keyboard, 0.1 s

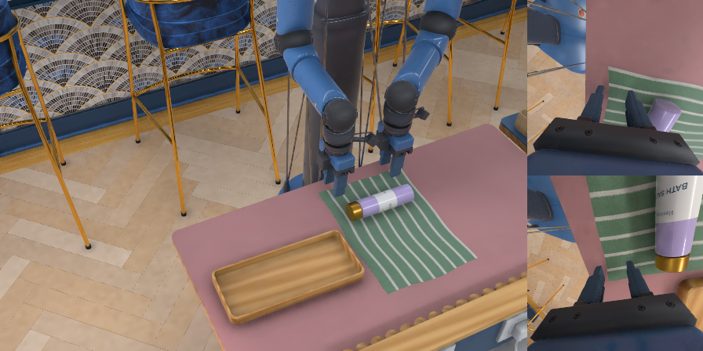R 166 1169 1152, 0 100 -2, 40 -2 -91, 40. L 316 1170 1222, 0 100 -2, 39 -1 -92, 40. Base. Camera 1201, -1 70 71, 100 1 0

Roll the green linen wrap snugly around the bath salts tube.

-
